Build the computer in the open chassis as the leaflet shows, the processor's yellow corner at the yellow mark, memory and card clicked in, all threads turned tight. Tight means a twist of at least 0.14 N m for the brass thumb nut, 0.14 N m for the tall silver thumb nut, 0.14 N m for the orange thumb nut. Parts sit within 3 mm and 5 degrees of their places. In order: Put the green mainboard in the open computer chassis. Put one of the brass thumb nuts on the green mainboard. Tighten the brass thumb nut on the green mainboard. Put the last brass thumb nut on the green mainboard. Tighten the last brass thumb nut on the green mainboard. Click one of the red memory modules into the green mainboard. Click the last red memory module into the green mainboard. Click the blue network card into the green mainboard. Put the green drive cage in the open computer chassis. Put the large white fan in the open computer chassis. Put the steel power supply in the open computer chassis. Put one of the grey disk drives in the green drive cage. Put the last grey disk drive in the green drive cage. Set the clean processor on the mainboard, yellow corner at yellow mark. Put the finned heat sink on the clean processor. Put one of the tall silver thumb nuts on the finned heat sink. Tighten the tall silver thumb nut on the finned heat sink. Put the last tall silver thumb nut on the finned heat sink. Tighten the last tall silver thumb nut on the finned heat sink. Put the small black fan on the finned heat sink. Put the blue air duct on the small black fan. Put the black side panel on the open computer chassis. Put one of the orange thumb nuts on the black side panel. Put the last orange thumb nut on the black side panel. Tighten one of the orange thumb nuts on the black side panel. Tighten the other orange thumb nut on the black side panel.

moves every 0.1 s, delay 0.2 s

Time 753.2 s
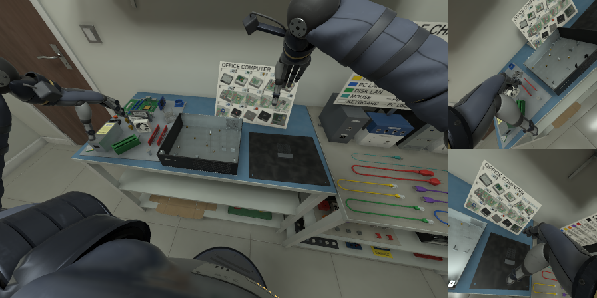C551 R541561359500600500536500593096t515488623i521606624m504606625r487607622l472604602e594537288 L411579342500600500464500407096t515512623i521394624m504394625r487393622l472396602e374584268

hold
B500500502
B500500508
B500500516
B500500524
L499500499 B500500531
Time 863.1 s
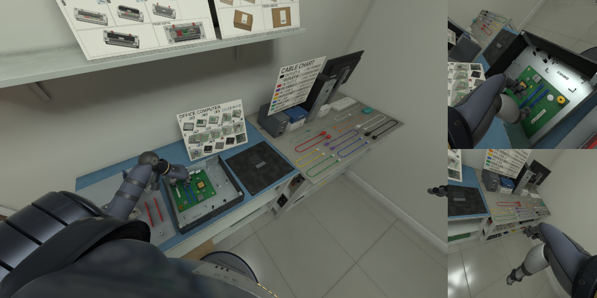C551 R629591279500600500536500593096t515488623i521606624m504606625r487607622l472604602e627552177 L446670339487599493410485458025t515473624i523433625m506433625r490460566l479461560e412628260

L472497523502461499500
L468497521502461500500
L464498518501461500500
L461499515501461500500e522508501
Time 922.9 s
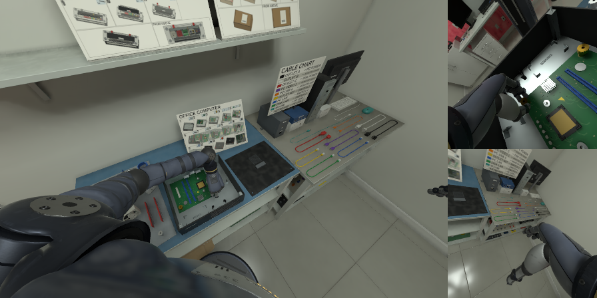C551 R629592279500600500536500593096t515488623i521606624m504606625r487607622l472604602e627552176 L485690338499599513486487598009t519465624i523440625m505442623r490460562l479461556e430613313

L498499500500549501500t495475489i498514495m500508496l500500498
L498499500500531501500t493479491i498512496m501505497r500499497l500499498
L499499500500511500500t491484494i497509497m501503499l500499498
Lt490487495m501504498l500499498
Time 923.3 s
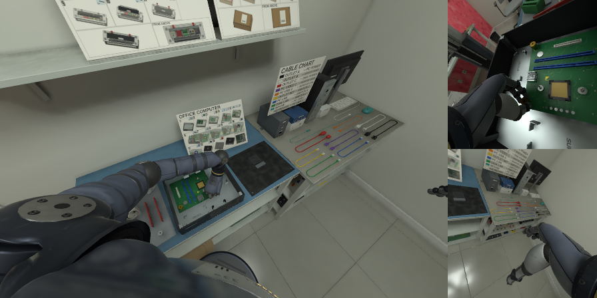C551 R629592279500600500536500593096t515488623i521606624m504606625r487607622l472604602e627552177 L485690338507599510554488583008t521464623i525441625m504442624r490460559l479460553e436611317

L500499499500500500500t489489496i498506498m501503499r499499498
Lt493492497i499504499m501503499r500499499
Lt498497499i500501500m500501500
L502500499500496500500t501500500i500499500m499500500r500501501l500500501
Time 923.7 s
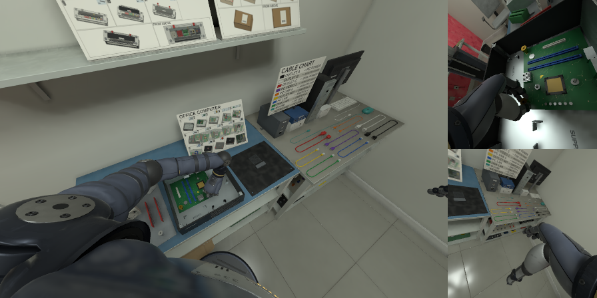C551 R629591279500600500536500593096t515488623i521606624m504606625r487607622l472604602e627552176 L485690338507599510558488581010t519466624i523441625m506440624r490458556l478459551e436610317

L502500499500478500500t501501500i500498500m499498500r500501501
L502500499500459500500t500503500i500497500m500497500
L502500499500450500500t499504500i500497500m500496500
L501500500501448500500t497505500i500496500m501496500r500500503l501502502
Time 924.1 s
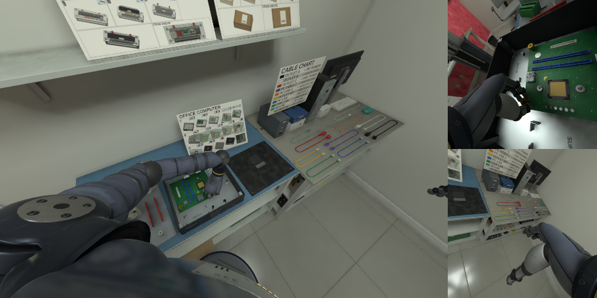C551 R629592279500600500536500593096t515488623i521606624m504606625r487607622l472604602e627552177 L486690338504599511530488595015t521468624i524438625m505438624r490459557l478459552e435612315

L500500500501448499500t496504500r500501504l501502503e473505485
L500500500500448499500t496502500m501498501l501501506
L500499500500447499500i500499500r499499504
L500500501500451500500t498500500r499499504l500500503
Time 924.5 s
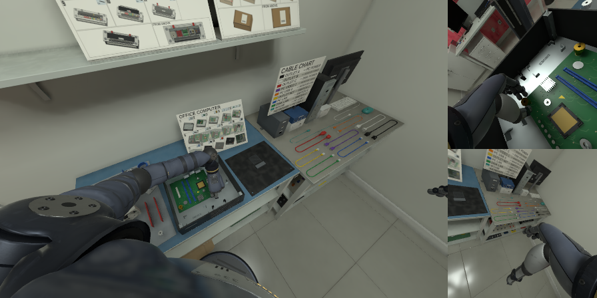C551 R629592279500600500536500593096t515488623i521606624m504606625r487607622l472604602e627552177 L486690338494599511454488588023t517473624i524434625m506435625r491460561l479461555e424615309

L499500501500470500500l500500502
L500500500501489500500r500500502
hold
hold
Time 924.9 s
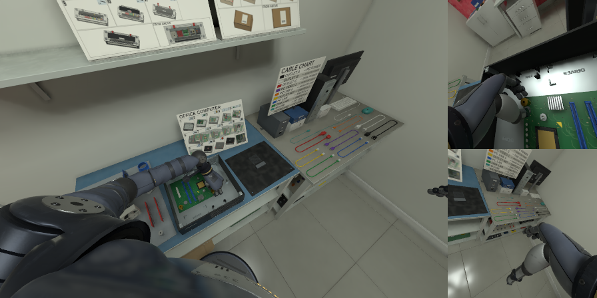C551 R629591279500600500536500593096t515488623i521606624m504606625r487607622l472604602e627552177 L486689338490599507419488557024t515473624i524434625m506434626r490459565l479461559e417616302

Lt500496500i500504500m500505500
Li500505500
Lt500496500i500505500m500506500
L499500500500504499500t500496500i500504500
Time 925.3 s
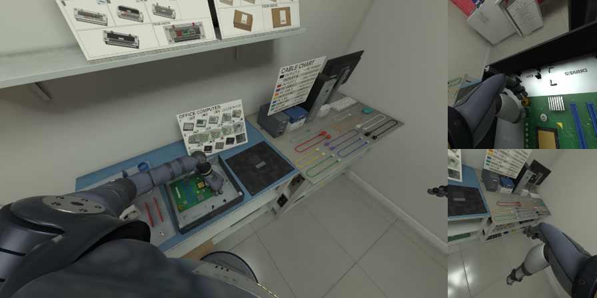C551 R629591279500600500536500593096t515488623i521606624m504606625r487607622l472604602e627552177 L486689338490599507419487557018t515470624i524437626m506437626r490459565l479461559e417616302

L499500500500522500500t500494499i500504499m500503499
L500500499500542500500t502479493i498511496m500510495r500500498l500500498
L500500500500551500500t503472488i497514494m499513493r500500497l501500497
L499500499499552501500t500481492i498509496m500508495
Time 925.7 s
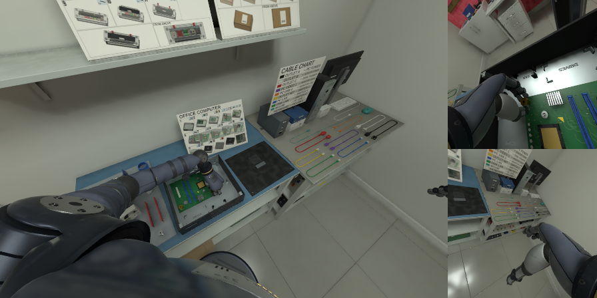C551 R629591279500600500536500593096t515488623i521606624m504606625r487607622l472604602e627552177 L486690338493599511441487580012t517467624i524440625m506441625r490459565l479461559e422615307

L498499499500552501500t497482493m500506497r500500497l501499497
L498499499500552500500t493481492i499512495m501506497r500500497
L499499500500553500500t493476490i498514495m500509496l500500498
L499499500500549501500t491476489r500499497l500500498
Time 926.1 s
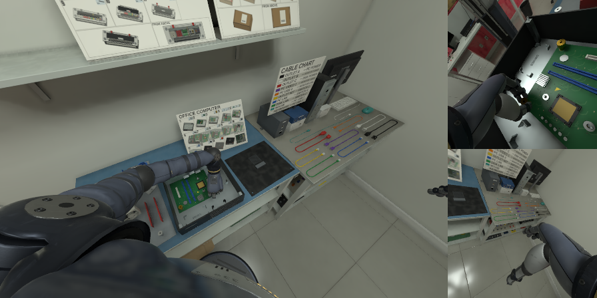C551 R629592279500600500536500593096t515488623i521606624m504606625r487607622l472604602e627552176 L485690338503599512514487598008t523465623i523440624m505443624r490459561l479460555e432612314

L498498500500530501500t491476489l500500498
L498498501500511500500t489479491m501505497r500499497l500499498
Lt487482492i499514495m501504497l500499498
Lt485484494i499511497m501503498r500499498
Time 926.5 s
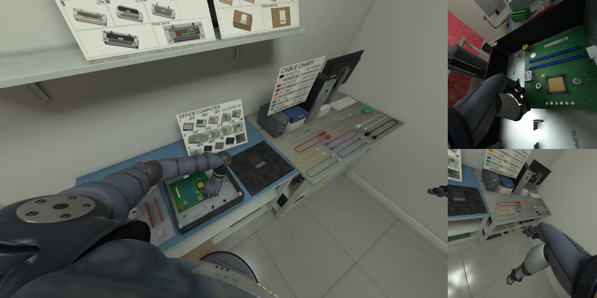C551 R629592279500600500536500593096t515488623i521606624m504606625r487607622l472604602e626552176 L485690338507599510558488581007t524464623i523439625m505445624r490459558l479460553e436611317

Lt494490497i499507498m500502499
Lt497496498i499503499m500501499r500500501
Lt502500500i499500500m500499500l500500501
Lt501501500i499498500m500498500
L497498500t501502500i499497500m500496500
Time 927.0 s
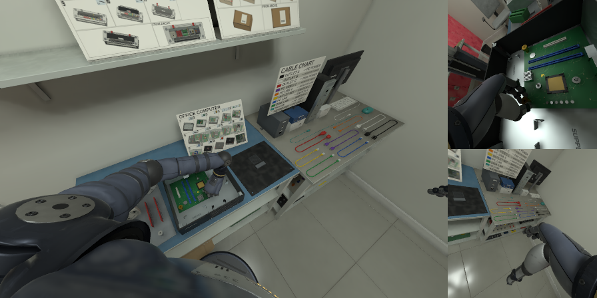C551 R629592279500600500536500593096t515488623i521606624m504606625r487607622l472604602e627552177 L486690338508599510558488581010t523466623i524438626m505445624r490458557l478459552e436611317

L497496501t500503499i500496499m500495500
L498493501t495505500i501497500m501491501r500500502l501502503
L500483500t493504501i501499500m501491501r500500504l501501504
L501473500500500500500t493503501m501494501r500501503e492490507
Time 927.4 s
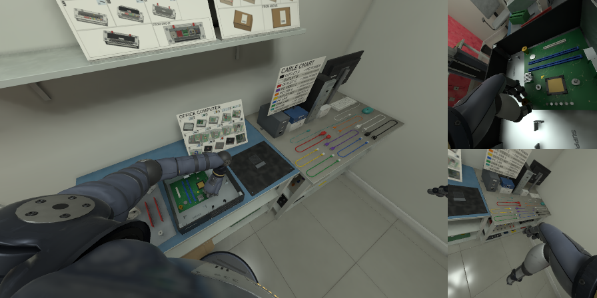C551 R629591279500600500536500593096t515488623i521606624m504606625r487607622l472604602e627552177 L485688338507599510558488581019t523469623i523434625m505439624r490458558l478460553e436610318

L502465500m501499500l500500503e490481514
L501462500t498501500r500500502e489476517
L500468500m500501500r500500503l500500502e492478514
L499479500l500500502e495486508
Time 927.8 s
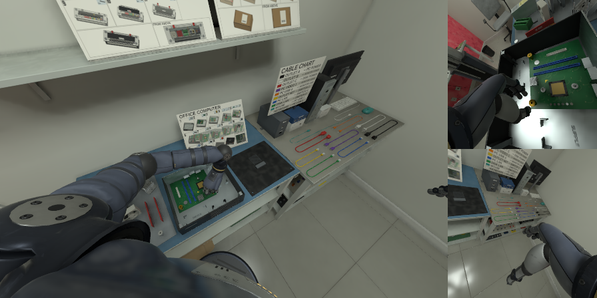C551 R629591279500600500536500593096t515488623i521606624m504606625r487607622l472604602e627552177 L486673338507599510558487580024t516472624i524434625m507433625r490459562l478461557e431603323

L500490500t499500500r500500502
L500497500r500500502
hold
Lr500501501
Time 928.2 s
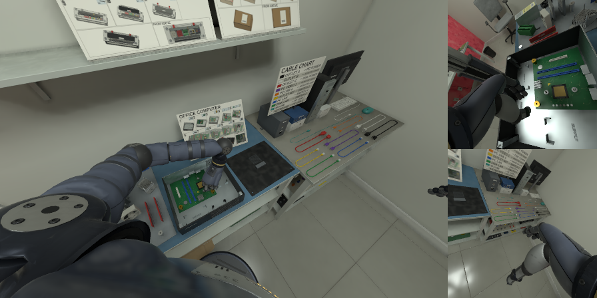C551 R629591279500600500536500593096t515488623i521606624m504606625r487607622l472604602e627552177 L485668338507599510558488581024t515473624i524434625m506434625r490459565l478461559e430599325

hold
B500500509
B500500525
R499500502 L498500500 B500500543
R498499503 B500500556
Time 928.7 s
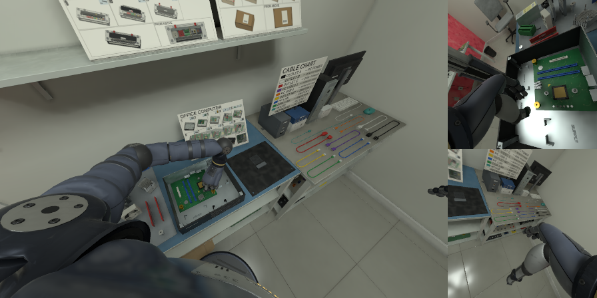C551 R629591279500600500536500593096t515488623i521606624m504606625r487607622l472604602e627552177 L485668339507599510558488581024t515473624i524434625m506434625r490460566l478461559e429599325

B500500564
R498499501 B500500566
R499500500 L499500500500499500500 B500500564
B499500556
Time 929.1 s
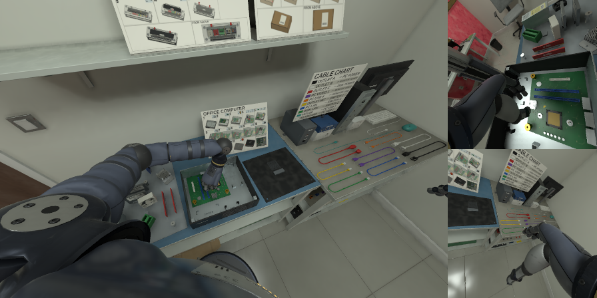C551 R629591280500600500536500593096t515488623i521606624m504606625r487607622l472604602e627552177 L485668338507599510558488581024t515473624i524434625m506434625r490460566l478461559e429599324

L500500499500500500500 B499500544
R501500498 L501499499 B500500528
R501500498 B500500511
R502500498 L503500500
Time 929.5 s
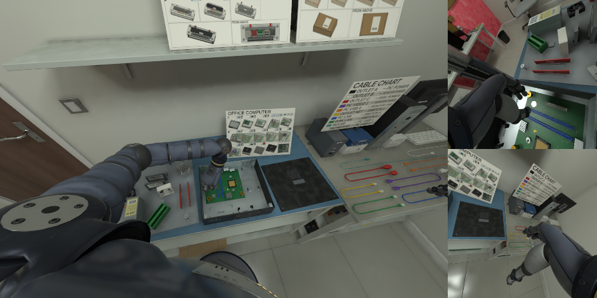C551 R629591280500600500536500593096t515488623i521606624m504606625r487607622l472604602e628552177 L485668338507599510557488581024t515473624i524434625m506434625r490460566l478461559e430599324

hold
hold
L499499500
hold
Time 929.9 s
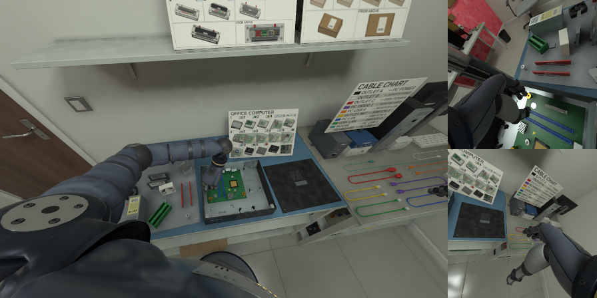C551 R629591279500600500536500593096t515488623i521606624m504606625r487607622l472604602e627552177 L485668338507599510557488581024t515473624i524434625m506434625r490460566l478461559e429599325

hold
hold
hold
L499500500500496500500t500496500i500505500m500504500
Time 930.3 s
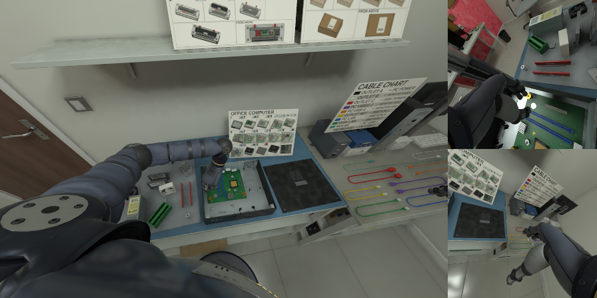C551 R629591279500600500536500593096t515488623i521606624m504606625r487607622l472604602e627552177 L485668338507599510557488581024t515473624i524434625m506434625r490460566l478461559e430599324

L496500500499491500500
L493500500499484501500m500504500
L490500499498478501500t501492498i499504499m500504499r500500499
L488500499497472501500t500499500i500499500m500501500r499500500
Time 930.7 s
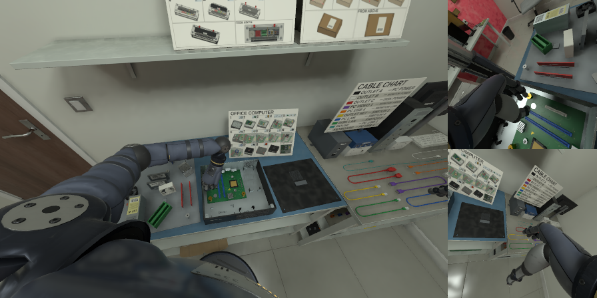C551 R629591279500600500536500593096t515488623i521606624m504606625r487607622l472604602e627552177 L484668338505599510546489588016t515469624i524438625m506437625r490460566l478461559e427599324

L486500500497467501500t500493498i500504499m500504498r500500499l501500499
L485500499497464500500t499503501i501498500m500499500r500500501l501500500
L484500499497464500500
L484500500497464499500
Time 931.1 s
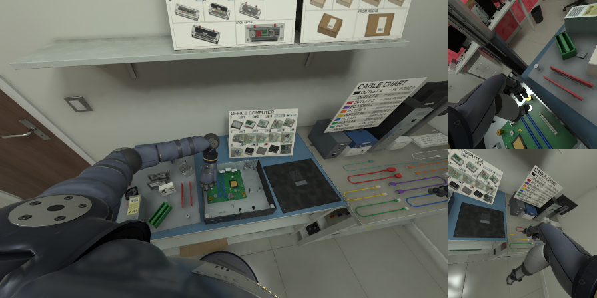C551 R629591279500600500536500593096t515488623i521606624m504606625r487607622l472604602e627552177 L478668338500600507501493600009t515464623i524441625m506441624r490460565l479461559e418600319

L484501500497464499500m500499501
L484501500497464498500
L485500499497465498500e467489481
L484500499498465498500
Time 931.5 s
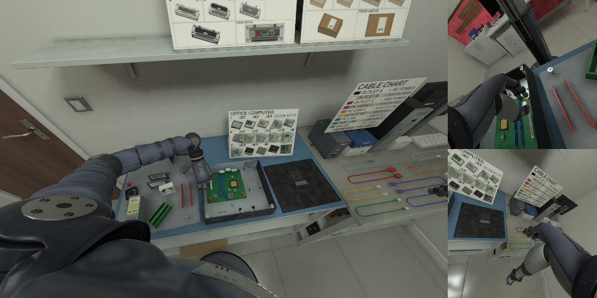C551 R629591279500600500536500593096t515488623i521606624m504606625r487607622l472604602e627552177 L471668338499600501448498586015t515468624i524438625m506438625r490460566l479461559e405599312

L484502500498464497500
L484505499498464497500
L483509499499464497500
L483517499499465496500
